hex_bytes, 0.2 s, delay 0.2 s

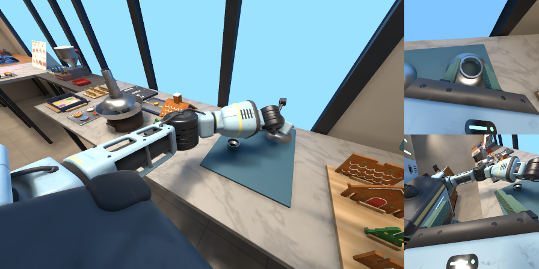R 293 125 93, -90 18 40, 44 28 85, 110. L 369 379 505, 63 58 51, 62 1 -78, 50. Base. Camera 437, 0 64 77, 100 0 0

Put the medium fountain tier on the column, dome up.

8008008008008008000008BF7446AC800800800A2F800800800
